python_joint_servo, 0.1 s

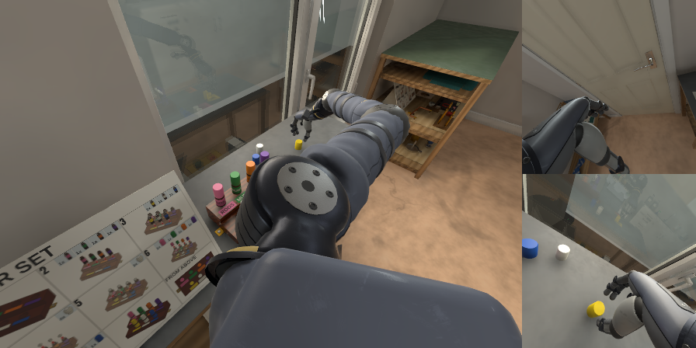R joints 106 123 -120 51 121 -42 -46, 80 -853 66, 0 0 -100, 76 -65 0, 39, tips 15 19 125, 24 74 125, 6 73 126, -10 40 66, -21 39 60. L joints 104 67 -53 113 88 -108 43, 440 320 475, 0 0 -100, -100 0 0, 96, tips 15 12 123, 21 -106 124, 4 -106 125, -13 -107 122, -28 -104 102. Torso joints 710. Base. Head -77 46. Camera 68 -79 623, 16 -68 -72, -97 -22 0
right.servo_j([1.843, 2.149, -2.092, 0.882, 2.117, -0.734, -0.797])
right.gripper.move(0.039)
right.move_thumb(0.015, 0.019, 0.125)
right.move_index(0.024, 0.074, 0.125)
right.move_middle(0.006, 0.073, 0.126)
right.move_ring(-0.010, 0.040, 0.066)
right.move_little(-0.021, 0.039, 0.060)
left.servo_j([1.817, 1.164, -0.931, 1.969, 1.530, -1.878, 0.749])
left.gripper.move(0.096)
left.move_thumb(0.015, 0.012, 0.123)
left.move_index(0.021, -0.106, 0.124)
left.move_middle(0.004, -0.106, 0.125)
left.move_ring(-0.013, -0.107, 0.122)
left.move_little(-0.028, -0.104, 0.102)
torso.move(0.710)
base.move(0.000, 0.000, 0.000)
head.move(-1.345, 0.804)

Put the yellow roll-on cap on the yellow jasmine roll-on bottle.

right.servo_j([1.857, 2.149, -2.105, 0.878, 2.116, -0.729, -0.801])
right.gripper.move(0.037)
right.move_thumb(0.015, 0.022, 0.125)
right.move_index(0.024, 0.071, 0.125)
right.move_middle(0.006, 0.071, 0.126)
right.move_ring(-0.010, 0.040, 0.065)
right.move_little(-0.021, 0.040, 0.059)
head.move(-1.344, 0.804)
